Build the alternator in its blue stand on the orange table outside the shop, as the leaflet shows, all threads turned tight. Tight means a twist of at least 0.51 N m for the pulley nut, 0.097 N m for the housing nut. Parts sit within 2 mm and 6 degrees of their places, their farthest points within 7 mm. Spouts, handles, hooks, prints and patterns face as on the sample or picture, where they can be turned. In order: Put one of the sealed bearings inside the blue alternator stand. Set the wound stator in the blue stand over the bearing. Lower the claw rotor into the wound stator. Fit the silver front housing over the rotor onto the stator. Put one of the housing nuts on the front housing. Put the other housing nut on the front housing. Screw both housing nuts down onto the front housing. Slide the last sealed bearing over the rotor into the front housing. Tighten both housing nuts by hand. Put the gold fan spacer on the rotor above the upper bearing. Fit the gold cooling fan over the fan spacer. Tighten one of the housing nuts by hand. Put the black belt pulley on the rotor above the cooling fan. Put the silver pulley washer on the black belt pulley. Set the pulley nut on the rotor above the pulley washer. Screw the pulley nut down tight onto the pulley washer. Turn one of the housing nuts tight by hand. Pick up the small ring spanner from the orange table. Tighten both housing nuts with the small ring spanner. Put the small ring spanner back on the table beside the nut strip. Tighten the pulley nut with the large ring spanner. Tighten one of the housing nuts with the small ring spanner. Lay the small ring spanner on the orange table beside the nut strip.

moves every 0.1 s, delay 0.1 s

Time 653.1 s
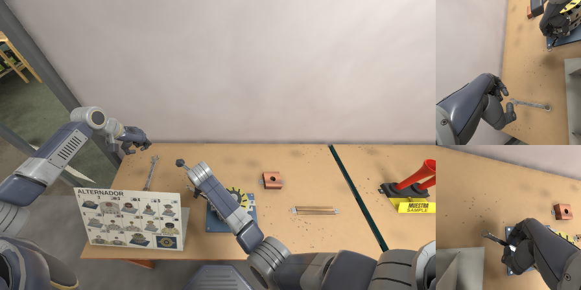C550 R481680329468590471549542576000t518535607i519555607m506545562r490543556l478542550e534629261 L419642358476597499421480442007t518469606i518436608m506456574r490459566l478461560e388591272 E500550

R503499502501506500500
R503499502500507500500
R503499502500506500500
R503499502500504500500
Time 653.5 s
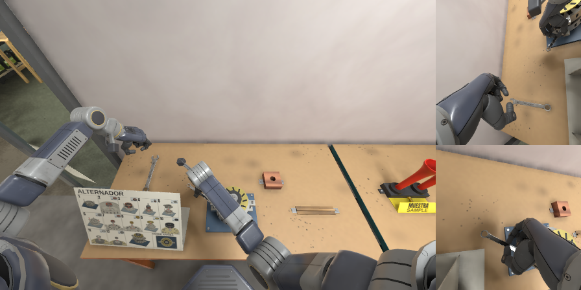C550 R482680330466590474554542573000t518535607i519555608m506545562r490543556l478542550e534629262 L419642358476597499421480442007t518469606i518436608m506456574r490459566l478461560e388591272 E500550

hold
hold
hold
R502499500500503500500
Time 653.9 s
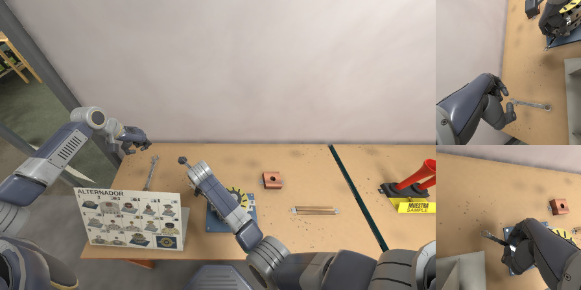C550 R482680330465590475557542571000t518535607i519555608m506545562r490543556l478542550e534629262 L419642358476597499421480442007t518469606i518436608m506456574r490459566l478461560e388591272 E500550

R503499502500506500500
R504500503500508500500
R504499502500508500500
R503499501
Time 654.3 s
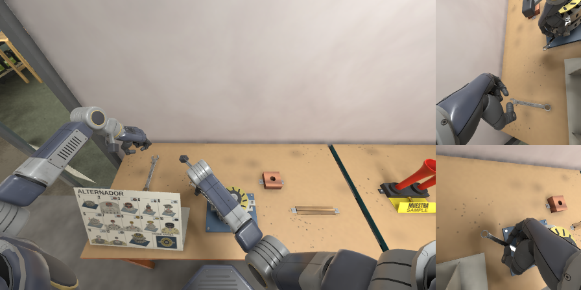C550 R483680332464590477562542567001t518534607i519555608m506545562r490543556l478542550e533629262 L419642358476597499421480442007t518469606i518436608m506456574r490459566l478461560e388591272 E500550

hold
hold
hold
R503499501500504501500
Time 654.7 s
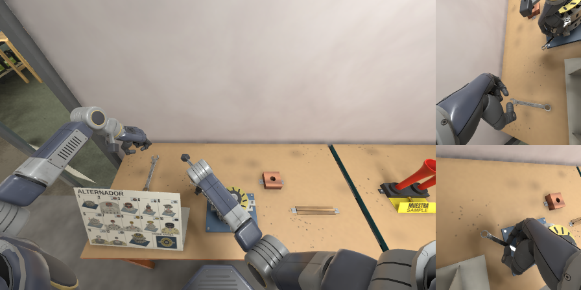C550 R483680332463590479565542564001t518535607i519555608m506545562r490543556l478542550e533629262 L419642358476597499421480442007t518469606i518436608m506456574r490459566l478461560e388591272 E500550

R504499502500507501500
R505499502500508500500
R505499502500508500500
R504500501500505500500
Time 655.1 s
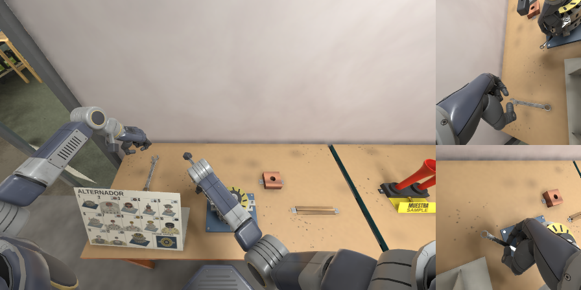C550 R484680333461590482569542559001t518534607i519555608m506545562r490543556l478542550e533629263 L419642358476597499421480442007t518469606i518436608m506456574r490459566l478461560e388591272 E500550

hold
R501499499
hold
hold
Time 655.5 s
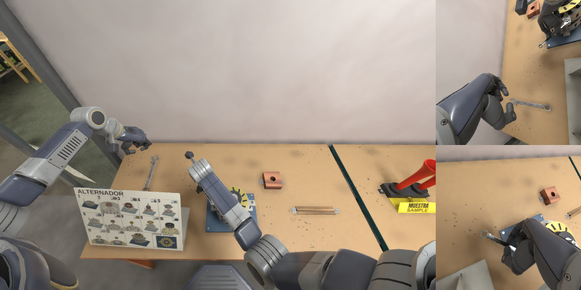C550 R485680334460590484572542555001t518534607i519555608m506545562r490543556l478542550e533628263 L419642358476597499421480442007t518469606i518436608m506456574r490459566l478461560e388591272 E500550

R502499500500502500500
R503499501500505500500
R504499501500506500500
R504499501500506500500
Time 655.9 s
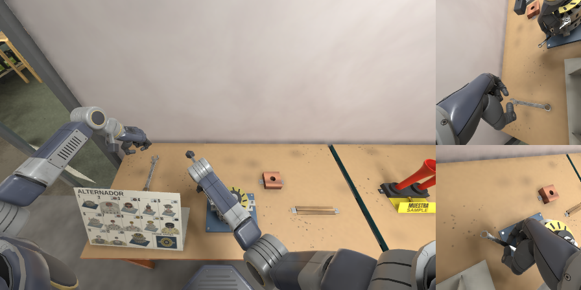C550 R485680334459590486574542552001t518534607i519555608m506545562r490543556l478542550e532628263 L419642358476597499421480442007t518469606i518436608m506456574r490459566l478461560e388591272 E500550

hold
hold
hold
R504499501500504500500
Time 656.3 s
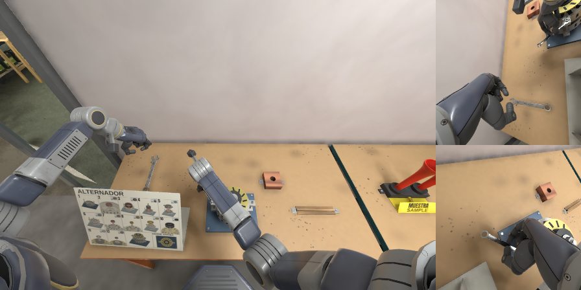C550 R486680334459590487576542549001t518534607i519555608m506545562r490543556l478542550e532628263 L419642358476597499421480442007t518469606i518436608m506456574r490459566l478461560e388591272 E500550

R505499501500507500500
R504499501501506500500
hold
hold
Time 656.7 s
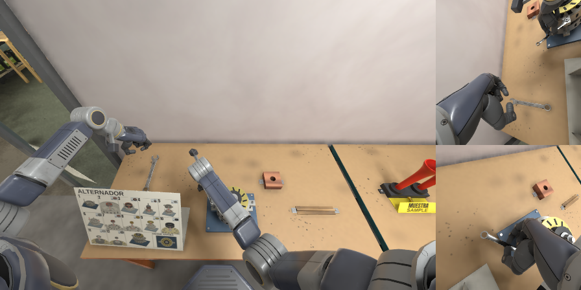C550 R487680335458590491580541544001t517534607i519555608m506545562r490543556l478542550e532628263 L419642358476597499421480442007t518469606i518436608m506456574r490459566l478461560e388591272 E500550

hold
hold
hold
R503499500500503500500
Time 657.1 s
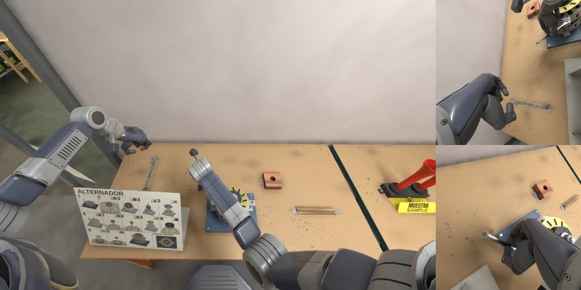C550 R487680335458590491580541544001t517534607i519555608m506545562r490543556l478542550e532628263 L419642358476597499421480442007t518469606i518436608m506456574r490459566l478461560e388591272 E500550

R505499500500505500500
hold
hold
R502500499499501500500
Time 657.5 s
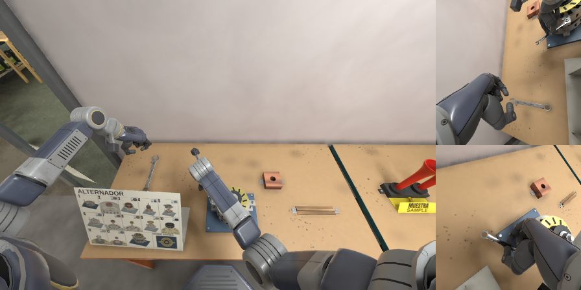C550 R488680336458590493582541540001t517534607i519555608m506545562r490543556l478542550e532628263 L419642358476597499421480442007t518469606i518436608m506456574r490459566l478461560e388591272 E500550

hold
hold
R504499499500503501500
R505499500500505501500
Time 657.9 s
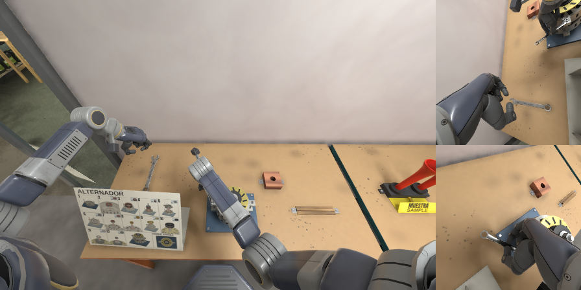C550 R488680336458590492582542539001t518534607i519555608m506545562r490543556l478542550e531628263 L419642358476597499421480442007t518469606i518436608m506456574r490459566l478461560e388591272 E500550

R505500499500504500500
hold
R503499499
hold
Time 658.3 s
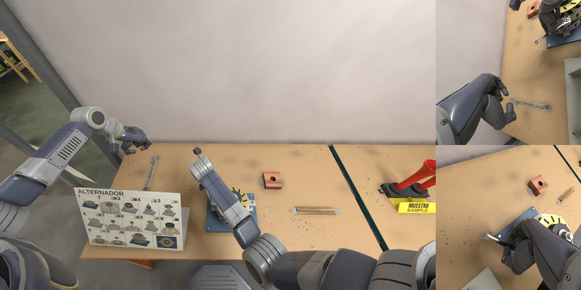C550 R489680336457590495584542535001t518534607i519554608m506545562r490543556l478542550e532628263 L419642358476597499421480442007t518469606i518436608m506456574r490459566l478461560e389591272 E500550

hold
R504500499500503500500
R505500500500505500500
R505499500500504500500
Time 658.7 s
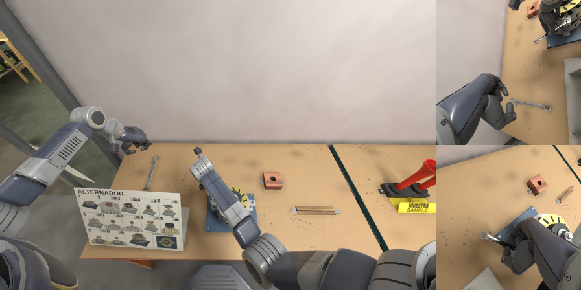C550 R489680336457590496585542533001t518534607i520554608m506545562r490543556l478542550e532628263 L419642358476597499421480442007t518469606i518436608m506456574r490459566l478461560e388591272 E500550

R504499499
hold
hold
R504500499500503500500
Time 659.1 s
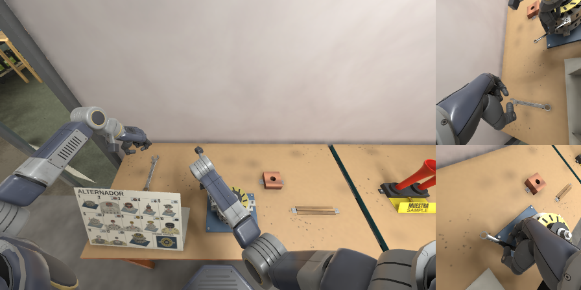C550 R489680336457590497585542531001t518534607i519554608m506545562r490543556l478542550e531628263 L420642358476597499421480442007t518469606i518436608m506456574r490459566l478461560e388591272 E500550

R506500500500506500500
hold
Rt501508495i499498500
hold
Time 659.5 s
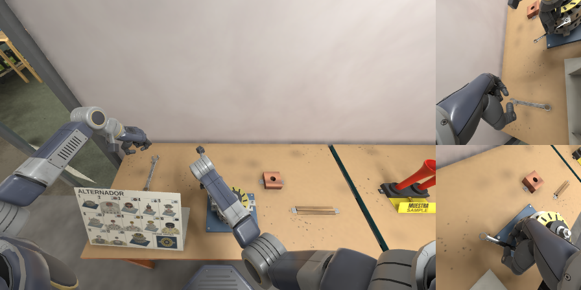C550 R490680337457590499587542527001t518533608i519554608m506545562r490543556l478542550e531628264 L420642358476597499421480442007t518469606i518436608m506456574r490459566l478461560e389591272 E500550

hold
R503499499500498500500
R501499498500495500500
R500499498500493500500
